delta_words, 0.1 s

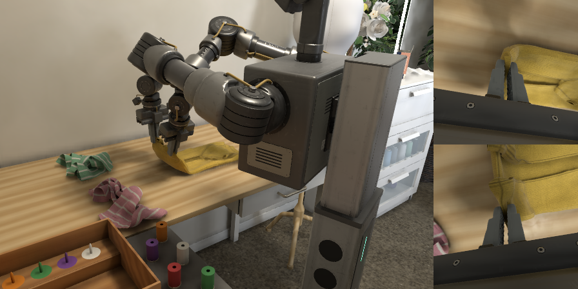R -135 511 1149, -19 94 27, 77 -2 64, 7. L -211 511 1253, 5 100 0, 80 -5 60, 6. Base. Camera 1392, 1 39 92, 100 -4 0

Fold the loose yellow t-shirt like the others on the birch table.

R right 20 up 25 away 15 cw 1 close 3 L right 20 up 25 away 14 tipaway 1 open 1 B500500500
